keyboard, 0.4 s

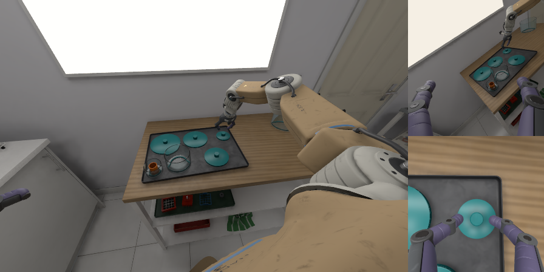R 122 486 682, -7 91 41, 99 0 16, 40, tips 0 -28 146, 0 28 146. L -322 153 119, 26 30 92, 85 38 -37, 126, tips 0 75 146, 0 -74 147. Base. Head -38 39. Camera 1457, 0 63 78, 100 0 0

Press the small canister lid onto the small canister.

R> d2 f35 s1 x29 thumb 0 8 -2 index 0 -10 -3
